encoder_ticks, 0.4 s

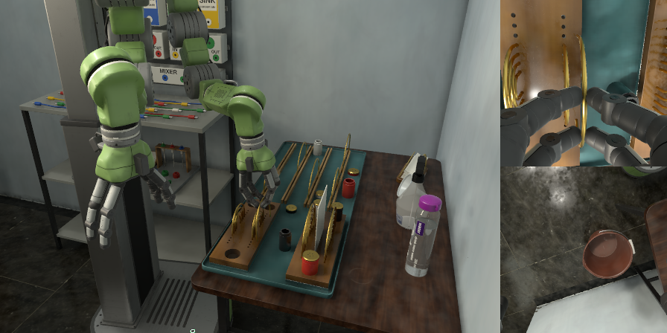R joints 70 -32 86 61 116 153 -16, 202 -536 275, 0 0 -100, 48 88 0, 126, tips 18 -74 147, 18 74 147, -18 74 147, -18 -74 147. L joints -55 18 10 72 136 115 6, 387 -197 126, 15 -3 -99, 97 -17 15, 0, tips 18 8 146, 18 -8 147, -18 -8 147, -18 8 147. Torso joints 775. Base. Camera 511 -1138 698, -14 88 -45, 99 16 -1
2847,1678,3023,2744,3367,3785,1871,126,18,-74,147,18,74,147,-18,74,147,-18,-74,147,1420,2252,2166,2866,3593,3353,2120,0,18,8,146,18,-8,147,-18,-8,147,-18,8,147,775,0,0,2048

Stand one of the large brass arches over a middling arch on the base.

2847,1678,3024,2744,3366,3785,1871,126,18,-74,147,18,74,147,-18,74,147,-18,-74,147,1418,2244,2169,2873,3591,3357,2120,0,18,5,145,18,-2,145,-18,-3,145,-18,3,145,775,0,0,2048
